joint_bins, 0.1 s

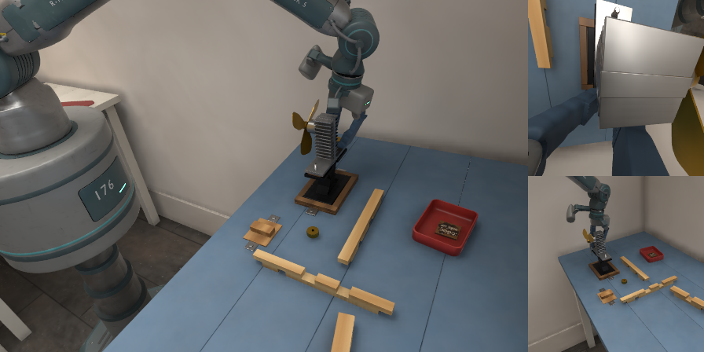R joints -16 62 65 11 63 -51, 659 223 919, -20 12 -97, -85 47 23, 22. Torso joints 278. Base. Camera 733 -509 1340, -28 77 -58, 96 25 -12

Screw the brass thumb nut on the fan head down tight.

128 128 129 129 127 131 26 128 128 128 128
